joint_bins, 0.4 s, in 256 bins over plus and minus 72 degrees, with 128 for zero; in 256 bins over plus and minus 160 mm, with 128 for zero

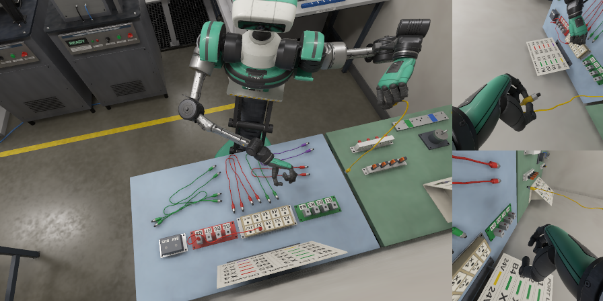R joints 57 13 -80 88 44 -25 -57, 490 207 1026, 79 37 -50, -42 91 0, 14, tips 17 26 106, 17 67 108, 6 43 74, -10 40 66, -21 39 59. L joints 92 106 -39 119 102 -80 -43, 332 445 1418, 52 50 -70, -69 72 0, 3, tips 20 -33 106, 18 -58 108, 7 -45 62, -10 -43 56, -22 -41 51. Torso joints 381. Base. Camera 885 52 2021, -46 -12 -88, -20 98 -3

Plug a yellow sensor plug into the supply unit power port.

128 128 128 128 128 128 128 37 128 128 128 128 128 128 128 128 128 128 128 128 128 128 128 128 128 128 128 128 128 128 0 128 128 128 128 128 128 128 128 128 128 128 128 128 128 128 128 128 128 128
